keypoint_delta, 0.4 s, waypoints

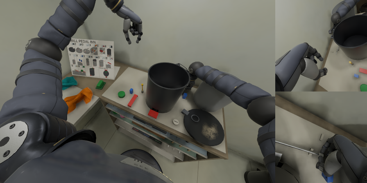R 320 531 438, -27 91 -32, 59 42 69, 1, tips 17 34 107, 18 57 107, 7 43 72, -10 40 64, -21 39 58. L -20 194 484, 0 100 0, -95 0 -31, 13, tips 15 -27 124, 15 -66 125, 6 -43 74, -10 -40 66, -21 -39 60. Base. Camera 546, 0 77 63, 100 0 0

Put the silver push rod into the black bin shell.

R499490499502502503497498497t503520488i504484489m500500495r500500495l500500496 L500500501t500500500i500500500m500500500r500500500l500500500 B500500500
